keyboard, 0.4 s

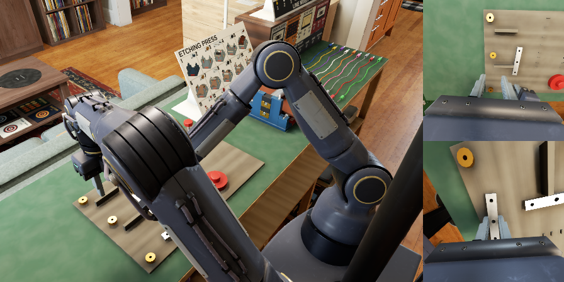R -75 749 551, 1 100 0, -62 0 78, 19. L -244 596 550, 0 100 0, 69 0 72, 34. Base. Camera 773, 1 64 77, 100 -1 0

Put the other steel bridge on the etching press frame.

R> d3 r59 w3 e2 x19
